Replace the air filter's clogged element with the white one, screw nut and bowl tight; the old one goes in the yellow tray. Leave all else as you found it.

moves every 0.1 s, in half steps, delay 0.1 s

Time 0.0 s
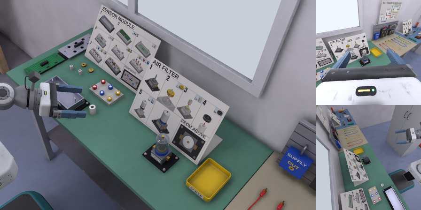C549 R452703435593530521526488404110e312652438

hold
R508508503500500504500
R522524506499500512500
R539544514498498522500
R552560519495498530500
R560572522495496536500
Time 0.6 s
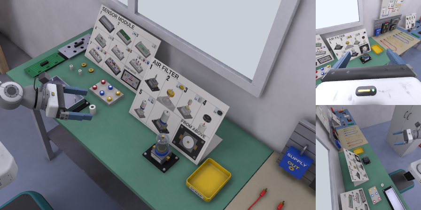C549 R457709437589539522528489404110e317650436

R564578524494498538500
R566580522494498540500
R564578522492498539500
R562578520492498539500
R562578520492500537500
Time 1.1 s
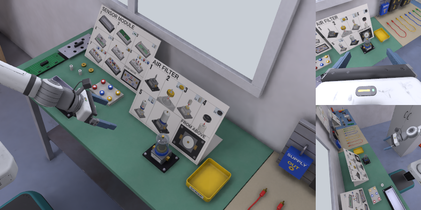C549 R473727443572567520533493406110e344648433

R562576520492500537500
R562574520490500537500
R562574520490500537500
R564574520490500537500
R564572520490498537500
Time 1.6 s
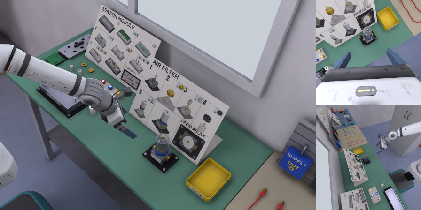C549 R489746448547587515534497406110e375654434

R564568522490498537500
R566564522488500537500
R570560523489500535500
R572554523489500533500
R570546523489498531500
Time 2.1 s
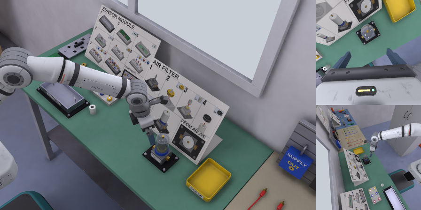C549 R506763454516598506536500407110e406673440

R560534520492498525500
R549524517494500518500
R529512509
R514504503
hold
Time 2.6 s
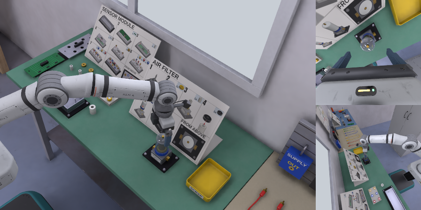C549 R518770458500600500536500407110e426699444

hold
R500498500500500500500
hold
hold
R506522505500500500462
R513548507
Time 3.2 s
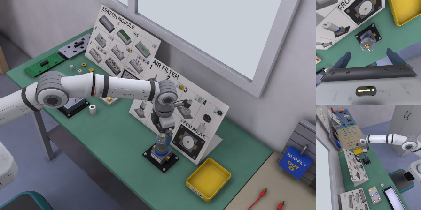C549 R518769458500600500536500407110e427700445

R513576507
R508584503
R500576500
R500556500
R500532500
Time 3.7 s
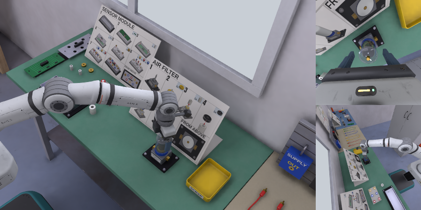C549 R520786459500600500536500407083e430708445

hold
hold
hold
hold
R500500500500498500460
R500500500500498500460
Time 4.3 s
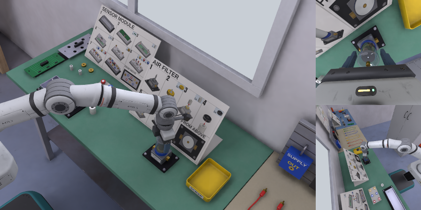C549 R520790459500600500536500407072e431709446

R500500500500500500460
R500500500500500500460
R500498500500500500460
R500498500500500500490
R500498500500476500490
